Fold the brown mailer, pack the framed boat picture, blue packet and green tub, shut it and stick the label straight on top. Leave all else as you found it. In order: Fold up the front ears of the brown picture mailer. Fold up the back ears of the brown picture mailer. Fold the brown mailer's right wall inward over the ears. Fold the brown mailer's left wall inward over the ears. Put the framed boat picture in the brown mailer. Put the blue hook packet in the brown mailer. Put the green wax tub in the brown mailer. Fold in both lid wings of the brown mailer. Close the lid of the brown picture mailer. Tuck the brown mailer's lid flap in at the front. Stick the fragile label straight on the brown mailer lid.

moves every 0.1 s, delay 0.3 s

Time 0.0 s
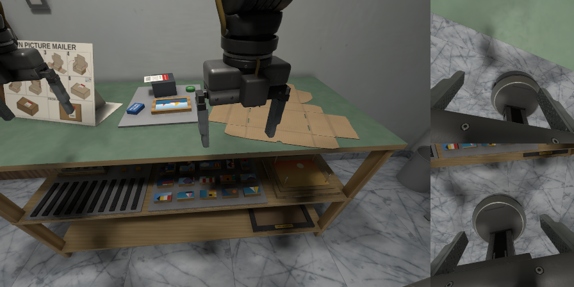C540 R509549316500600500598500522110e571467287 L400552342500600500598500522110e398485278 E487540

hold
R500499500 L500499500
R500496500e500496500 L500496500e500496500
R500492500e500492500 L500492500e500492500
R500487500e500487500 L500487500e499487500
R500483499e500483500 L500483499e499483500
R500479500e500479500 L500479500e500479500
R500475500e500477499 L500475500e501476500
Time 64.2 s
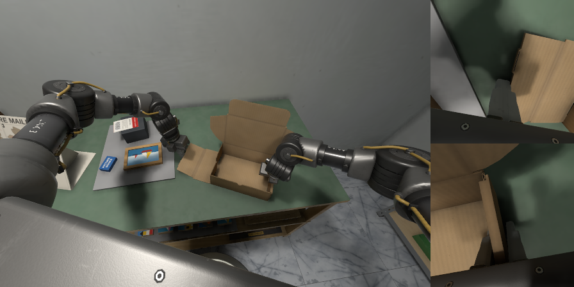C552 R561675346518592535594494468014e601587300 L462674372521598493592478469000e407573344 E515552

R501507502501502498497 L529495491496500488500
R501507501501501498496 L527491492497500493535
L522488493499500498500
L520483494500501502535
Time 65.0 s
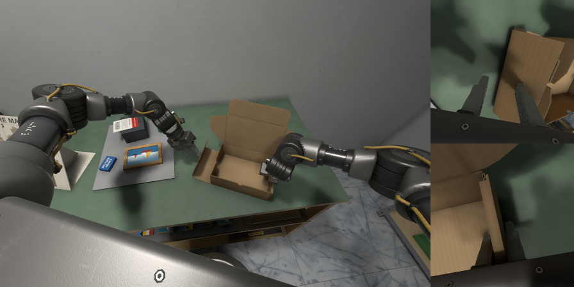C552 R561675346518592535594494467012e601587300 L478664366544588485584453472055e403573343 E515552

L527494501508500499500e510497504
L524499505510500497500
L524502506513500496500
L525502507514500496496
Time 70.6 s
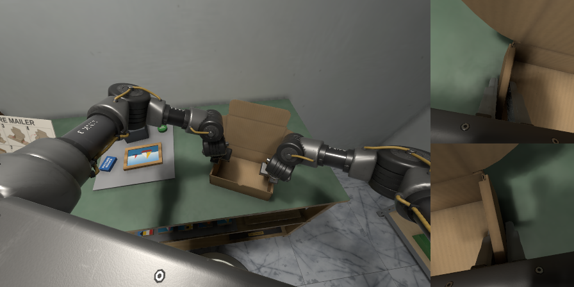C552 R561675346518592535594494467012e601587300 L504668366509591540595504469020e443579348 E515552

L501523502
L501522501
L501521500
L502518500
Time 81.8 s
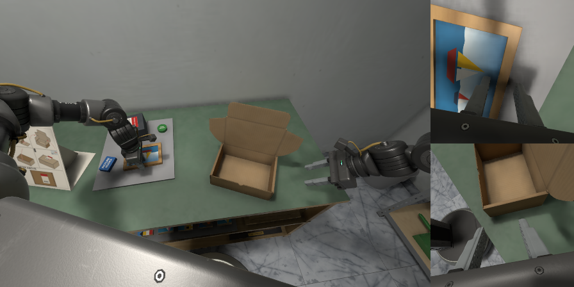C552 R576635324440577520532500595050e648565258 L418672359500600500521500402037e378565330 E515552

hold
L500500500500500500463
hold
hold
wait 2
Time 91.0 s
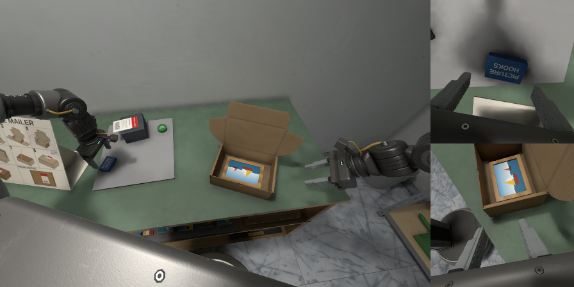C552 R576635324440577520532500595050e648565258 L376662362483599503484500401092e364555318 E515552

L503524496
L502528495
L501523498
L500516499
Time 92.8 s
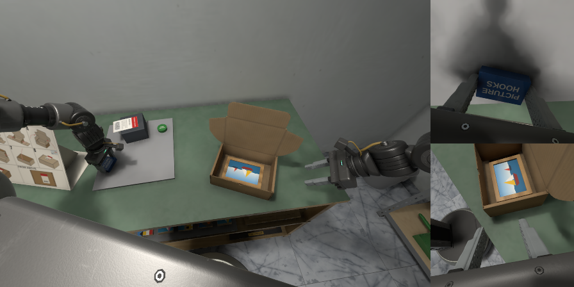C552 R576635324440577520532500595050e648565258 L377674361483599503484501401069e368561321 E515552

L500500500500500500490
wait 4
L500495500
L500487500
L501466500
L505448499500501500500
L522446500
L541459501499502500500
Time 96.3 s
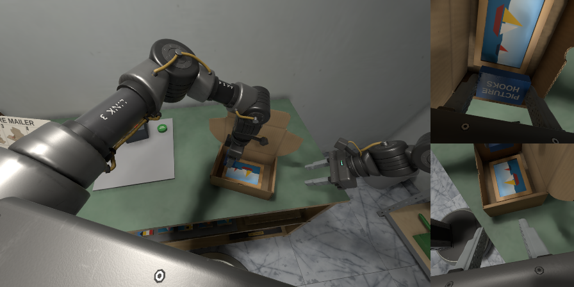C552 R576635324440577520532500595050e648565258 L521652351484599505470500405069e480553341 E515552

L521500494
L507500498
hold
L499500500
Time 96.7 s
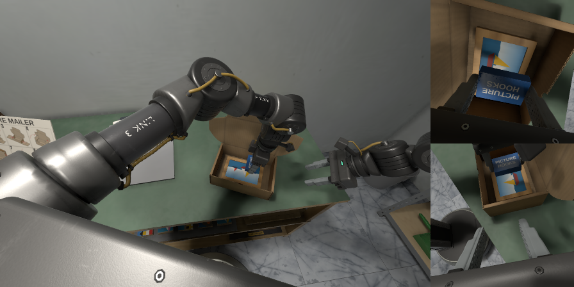C552 R576635324440577520532500595050e648565258 L537653346484599505469500405069e494556332 E515552

hold
L500506500
L500519500
L500530500
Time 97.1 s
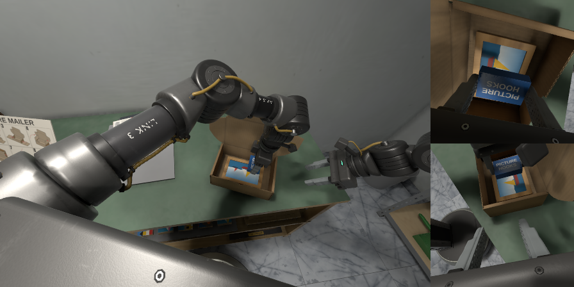C552 R576635324440577520532500595050e648565258 L538653346484599505469500405069e496556330 E515552

L500534500
L500530500501500500500
L500524500
L500517500
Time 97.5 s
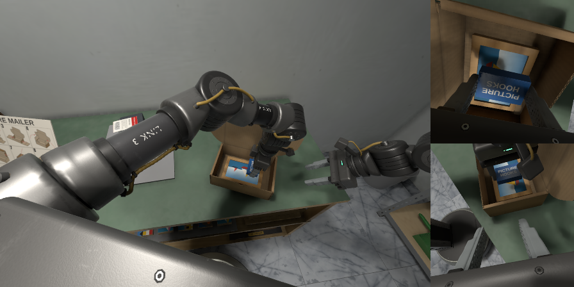C552 R576635324440577520532500595050e648565258 L538660346484599505469500405069e497561329 E515552

L499514500
L500510500
L500507500
L500504500
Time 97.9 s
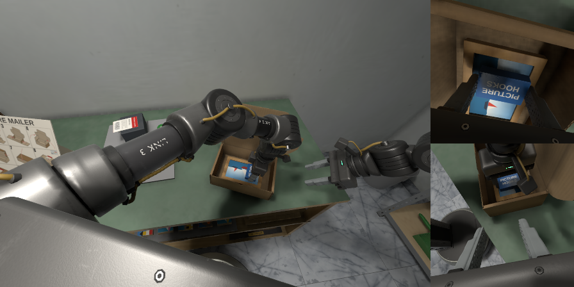C552 R576635324440577520532500595050e648565258 L538670346484599506469500405069e499570325 E515552

hold
hold
hold
hold
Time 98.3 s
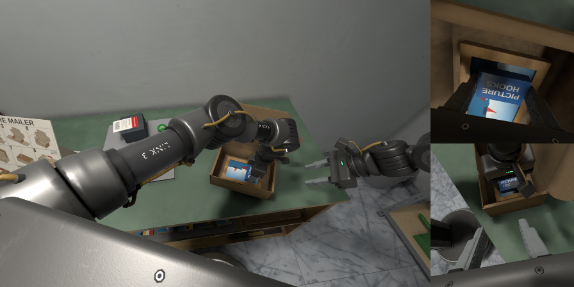C552 R576635324440577520532500595050e648565258 L538672346484599506469500405069e500572324 E515552

L500500500500500500515
hold
hold
hold
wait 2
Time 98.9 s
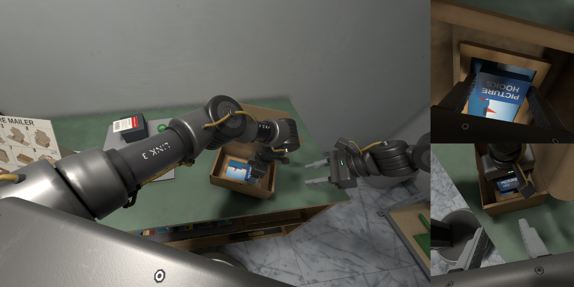C552 R576635324440577520532500595050e648565258 L538672346484599506469501405083e500572324 E515552

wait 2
L500474500
L497450501
L487436506500504500500
L473446508500508501500
L455464515501514502500
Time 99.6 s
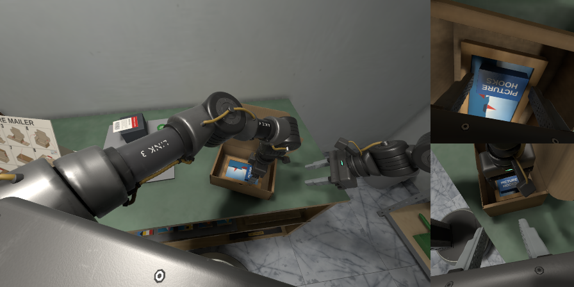C552 R576635324440577520532500595050e648565258 L538664346484599506469501405084e498565328 E515552

L443483519501517502497e449473532
L435496521501520502500e443479530
L435498522501520502500
L435499521501520502500
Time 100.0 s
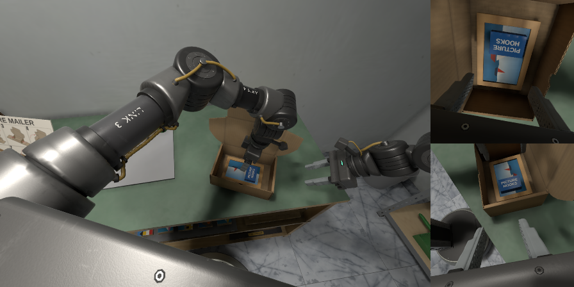C552 R576635324440577520532500595050e648565258 L523649351484598510455502411084e482551340 E515552

L436499521501520502500
L436499521501520502500
L437499523501519502497e436497510
L439499527502514502500e439500506
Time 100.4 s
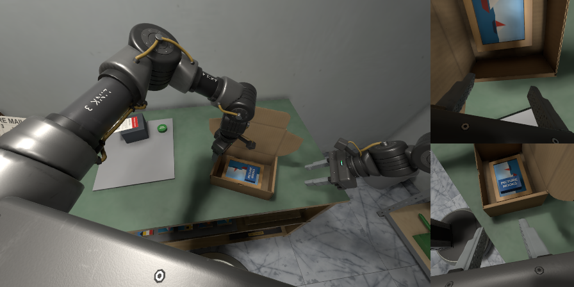C552 R576635324440577520532500595050e648565258 L499649360485598516432502426081e460545349 E515552

L441500533502507502500e443502502
L446500540502499502500e455501499
L450499545502493502497e463505498
L453499548502489502500e474506498
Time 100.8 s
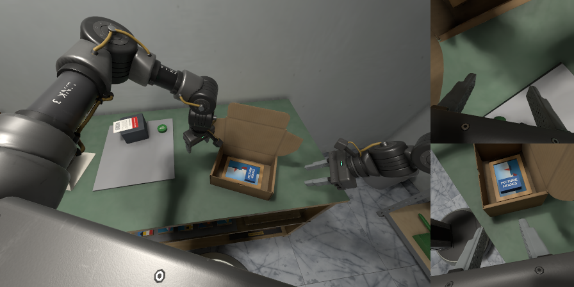C552 R576635324440577520532500595050e648565258 L475648370486597521419501441078e437544352 E515552

L453500549502488503500e483510499
L452500550502488503500e486515499
L452500549502488502500e491515500
L452501549502487502500
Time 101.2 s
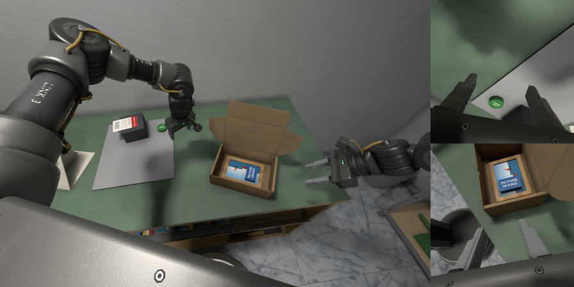C552 R576634324440577520532500595050e648565258 L456648389481596521427500432075e426546351 E515552

L454502549503487502497
L459514544503489502500
L465526536502491502500
L479534522
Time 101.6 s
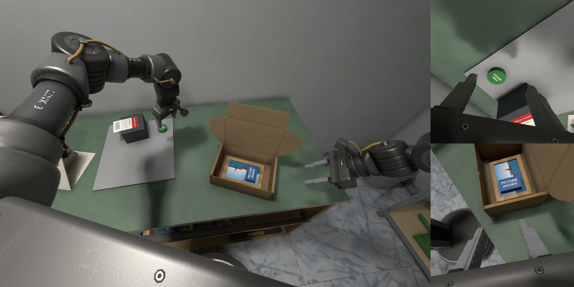C552 R576635324440577520532500595050e648565258 L438649408475595519439500421075e426553351 E515552

L492532510501498501500
L501521502
L502509500
hold
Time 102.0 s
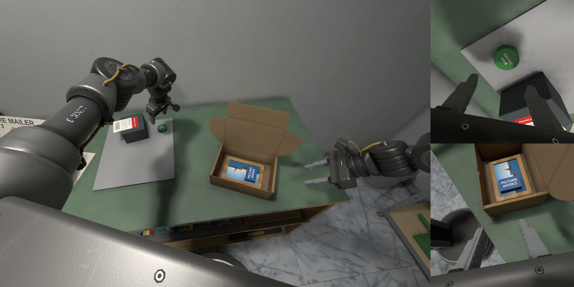C552 R576635324440577520532500595050e648565257 L428659417472594517446499416072e437568350 E515552

hold
hold
L501513497
L502525494
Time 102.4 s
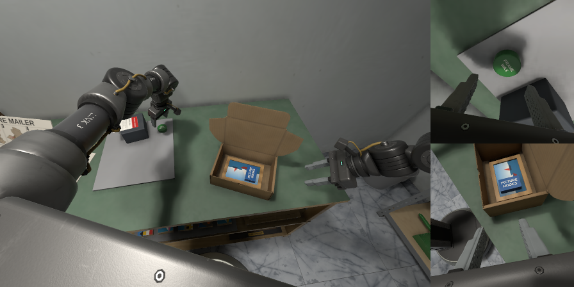C552 R576635324440577520532500595050e648565258 L429662418472594518446500416072e439570350 E515552

L501530493
L500522498e513523493
L500516500e515521493
L500511500e513518493
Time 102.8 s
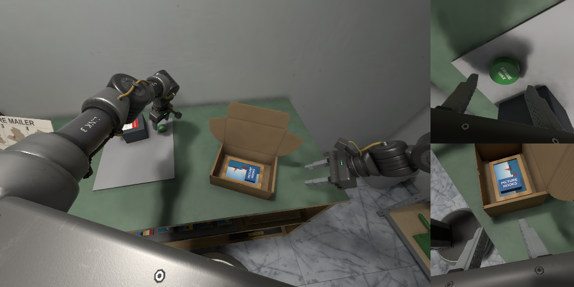C552 R576635324440577520532500595050e648565258 L429669416472594518446500416072e441576348 E515552

L501506500
hold
hold
hold
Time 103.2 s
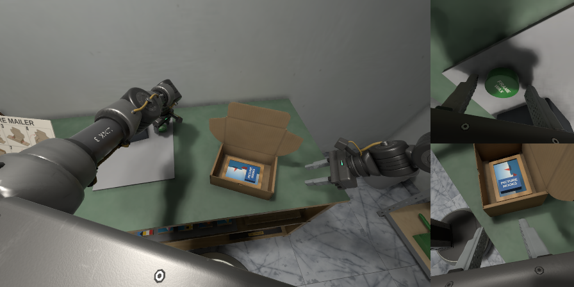C552 R576635324440577520532500595050e648565258 L429673416472594518446500416072e445582346 E515552

L500500500500500500470
hold
hold
hold
hold
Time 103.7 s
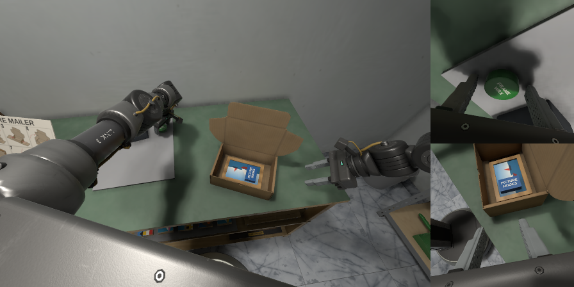C552 R576635324440577520532500595050e648565258 L429674416472594518446500416060e446583345 E515552

hold
hold
L500500500500500500490
hold
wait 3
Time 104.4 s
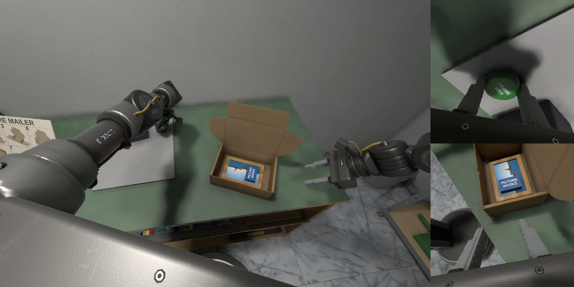C552 R576635324440577520532500595050e648565258 L429674416472594518446500416047e446583345 E515552

L499495500
L499487500
L500468500501499500500
L502451497
L512447486500500500500
L523457471
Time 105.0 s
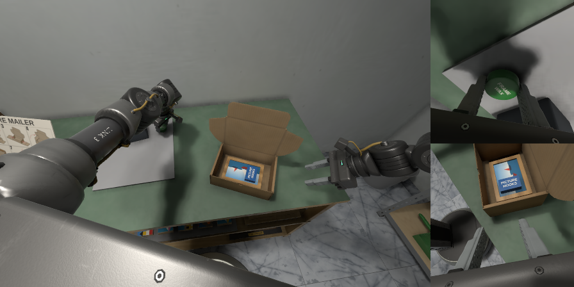C552 R576635324440577520532500595050e648565258 L429671416472594518446500416047e441576348 E515552

L535474459
L539488453e488481500
L541498449
L542500448e507490501
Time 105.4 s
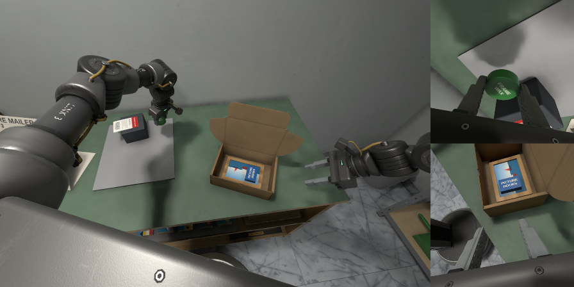C552 R576635324440577520532500595050e648565258 L435653409471594519446501416047e425558351 E515552

L542501448e518492503
L543501447e526487503
L543501448e535486503
L544501449e540489502
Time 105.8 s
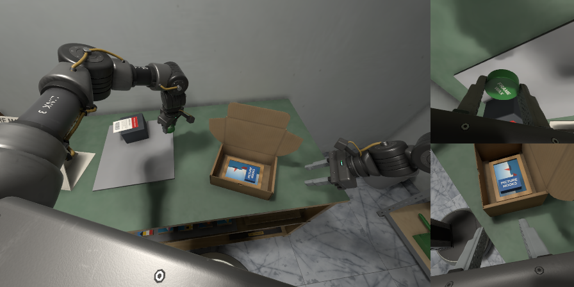C552 R576635324440577520532500595050e648566258 L450651391472594520446501416047e427554351 E515552

L547502455e547493500
L552502461e555493497
L557502471e560497494
L561501477e560504490
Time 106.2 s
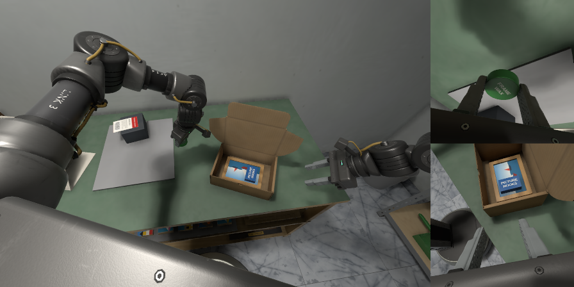C552 R576635324440577520532500595050e648565258 L467651371472594519446501416047e441550352 E515552

L564502481e563502486
L564501483e564500481
L562501484e561501477
L561500484
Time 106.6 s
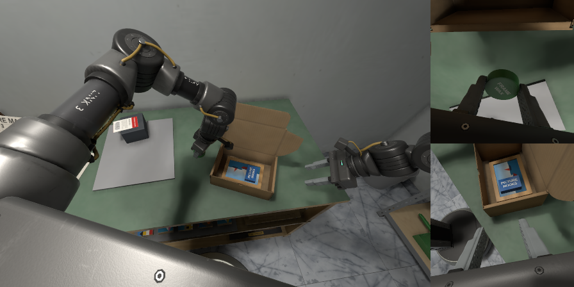C552 R576635324440577520532500595050e648565258 L489652360471594519446500416047e464550348 E515552

L553501486
L540501489
L522501494
L508500498
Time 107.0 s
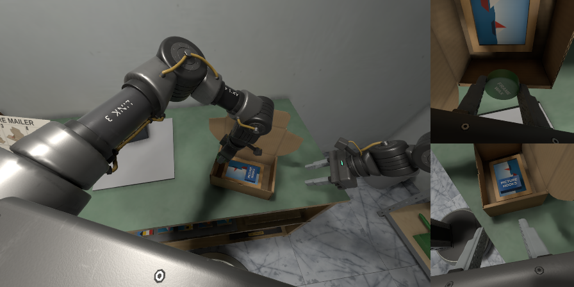C552 R576635324440577520532500595050e648565258 L513652354471594518446500416047e486552338 E515552

hold
hold
hold
L500513500
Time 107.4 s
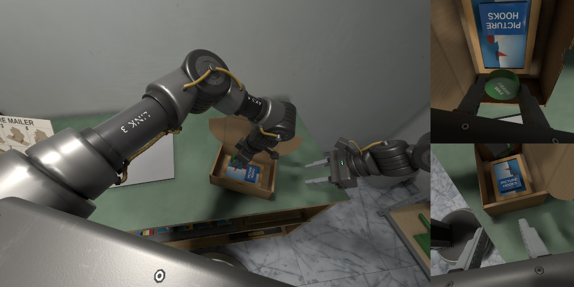C552 R576635324440577520532500595050e648565258 L521652351471594519446500416047e491553335 E515552

L500525500
L500534500
L500532501
L500528500
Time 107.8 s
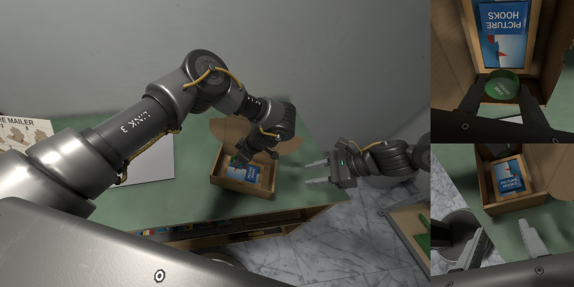C552 R576635324440577520532500595050e648565258 L521655352471594518446500416047e491557334 E515552

L500521500
L500515499
L500512499
L500508500
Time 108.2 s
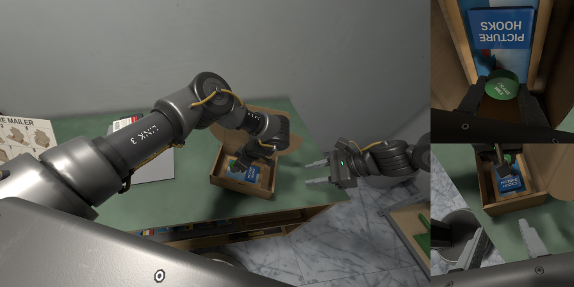C552 R576635324440577520532500595050e648565258 L521667352471594518446500416047e493565331 E515552

L500505500e498509499
Le498506500
L499501500
hold
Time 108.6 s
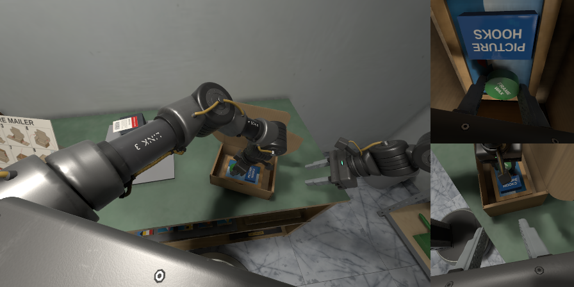C552 R576635324440577520532500595050e648565258 L521671352472594519446500416047e494569330 E515552

L500500500
hold
L500500500500500500516
hold
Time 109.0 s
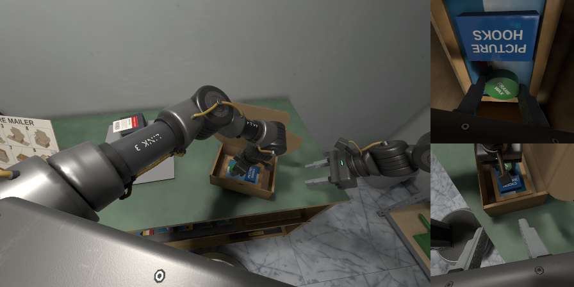C552 R576635324440577520532500595050e648565258 L521672352471594519446500416047e493570330 E515552

hold
hold
hold
hold
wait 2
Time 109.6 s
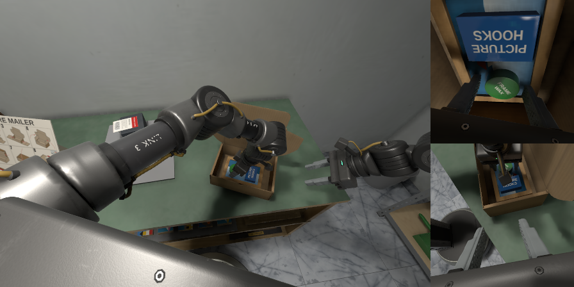C552 R576635324440577520532500595050e648565258 L521672352471594519446500416063e493570330 E515552

R509493521502500506494 L500476500
R518487543504499512488 L499453500500500499500
R523484559505498515500e488499525 L493439503498499494500
R519488559505498515494 L485446504494497489495e453446534
R513493551504499512500 L475459508491495482500e428454538
R507497539503500509500 L469472508488493477492e408471537
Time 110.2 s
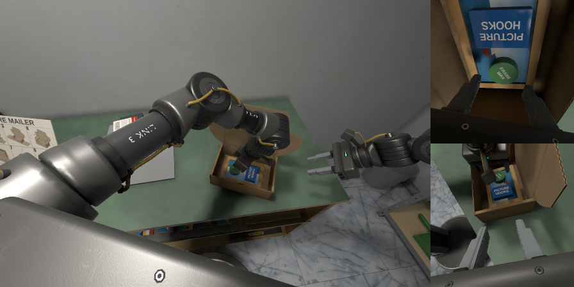C552 R581631337430568522531500595038e645566263 L520658352474595518446501416063e488559336 E515552

R503500521 L466484508487493473500e393493531
R500499508501501501500 L467486509487493472497e392502519
L467489508487493472500e394509508
R501500499 L468487510487493472496e399515498
